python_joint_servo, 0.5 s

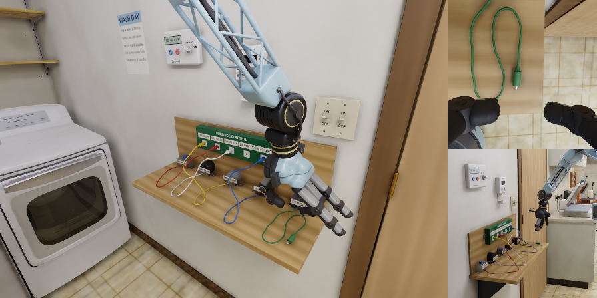R joints 2 60 14 83 -22 28 71, 880 105 120, 20 5 -98, 65 -75 9, 44, tips 0 -35 158, 30 125 157, 0 32 160, -30 125 157. Torso joints 747. Camera 642 -365 504, 12 92 -38, 99 -15 -4
arm.servo_j([0.042, 1.050, 0.250, 1.440, -0.388, 0.491, 1.243])
arm.gripper.move(0.044)
arm.move_thumb(0.000, -0.035, 0.158)
arm.move_index(0.030, 0.125, 0.157)
arm.move_middle(0.000, 0.032, 0.160)
arm.move_ring(-0.030, 0.125, 0.157)
torso.move(0.747)

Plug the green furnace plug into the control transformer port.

arm.servo_j([0.004, 1.162, 0.216, 1.369, -0.416, 0.442, 1.300])
arm.move_middle(0.000, 0.033, 0.159)
